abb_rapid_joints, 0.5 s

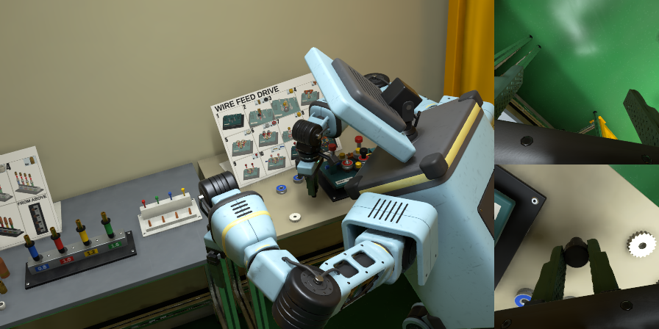R joints 122 33 -92 111 -88 89 -110, 459 -118 65, -1 -1 -100, -13 99 -1, 24. L joints 27 109 25 116 117 -100 33, 373 421 248, 0 0 -100, 0 100 0, 110. Torso joints 359. Base. Camera -248 1123 1118, 51 -67 -54, -84 -53 -14
T_ROB_R: MoveAbsJ [122.4,33.5,-91.7,111.4,-88.5,89.3,-109.6], vmax, fine, tool0;
T_ROB_R: g_MoveTo 24.4;
T_ROB_L: MoveAbsJ [27.3,109.5,24.9,115.8,117.1,-99.7,33.0], vmax, fine, tool0;
T_ROB_L: g_MoveTo 110.0;
Set_torso [359.4];
Set_base [0.0,0.0,0.0];

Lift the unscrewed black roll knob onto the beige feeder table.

T_ROB_R: MoveAbsJ [121.2,33.0,-92.2,110.8,-89.8,88.1,-108.0], vmax, fine, tool0;
T_ROB_R: g_MoveTo 0.2;
Set_base [0.0,-0.1,0.0];
